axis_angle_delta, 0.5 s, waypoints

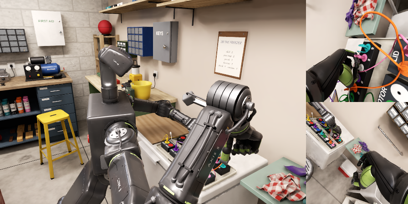R 297 -402 369, 0 0 -100, 87 49 0, 12, tips 18 28 107, 17 66 108, 6 44 74, -10 40 66, -21 39 60. L 517 9 62, 11 32 -94, -95 32 0, 0, tips 13 -38 101, 22 -46 102, 7 -44 67, -10 -41 60, -22 -41 54. Base. Camera -14 -766 686, 25 91 -34, 97 -26 0

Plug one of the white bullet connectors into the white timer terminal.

right position: 0.2 0.0 -0.1; rotation: -0.59 0.54 -0.60 0.5; thumb: 0.0 -0.1 0.0; index: 0.0 0.0 0.0; middle: 0.0 0.0 0.0; ring: 0.0 0.0 -0.2; little: 0.0 0.0 0.0
left position: 0.1 0.4 -1.7; rotation: 0.51 0.85 0.12 1.3; thumb: 0.6 -1.1 -0.2; index: 0.0 0.6 -0.1; middle: 0.0 0.0 -0.2; ring: 0.0 -0.1 -0.2; little: 0.0 0.0 -0.2
base: 0.0 0.0 0.0
